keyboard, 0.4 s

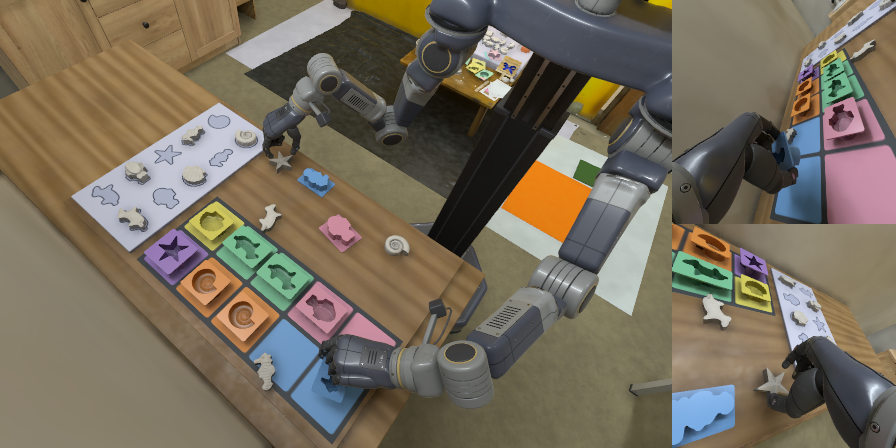R -99 712 669, 0 100 0, -96 0 -28, 27, tips 15 18 124, 15 76 125, 6 43 75, -10 40 66, -22 39 60. L 46 684 141, -32 95 2, 91 32 -26, 23, tips 15 -21 123, 15 -73 125, 7 -45 63, -10 -43 56, -22 -42 51. Base. Camera 783, 5 84 53, 100 -6 0

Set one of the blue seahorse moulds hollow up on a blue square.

L> a3 f8 s17 k13 e11 l4 x15
